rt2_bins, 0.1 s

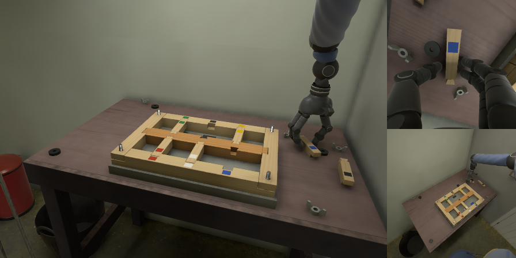R 795 -753 37, -1 1 -100, -35 94 1, 42, tips 0 -33 176, 15 31 178, -15 31 178. Base. Camera -142 -558 499, 87 22 -45, 26 -97 3

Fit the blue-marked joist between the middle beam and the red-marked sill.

0 128 129 125 128 128 128 222 128 128 128 128 128 128 128 128 128 128 128 128
